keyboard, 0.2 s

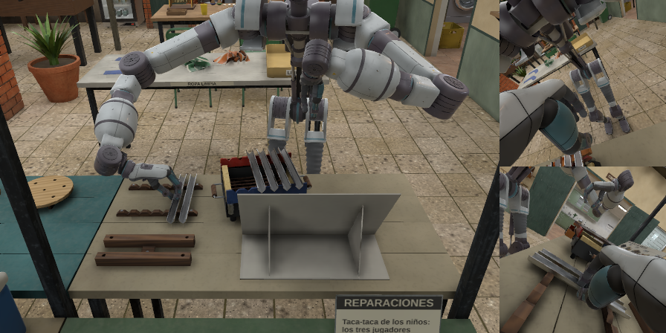R -295 863 1238, 40 92 -1, 92 -40 -2, 0, tips 22 53 151, 30 71 155, 6 72 154. L 206 605 1373, 2 100 0, 12 -1 -99, 35, tips 21 -30 153, 30 -86 155, 5 -86 155. Base. Camera 892, -1 52 86, 100 2 0

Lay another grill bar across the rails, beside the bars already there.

R> r7 L> x1
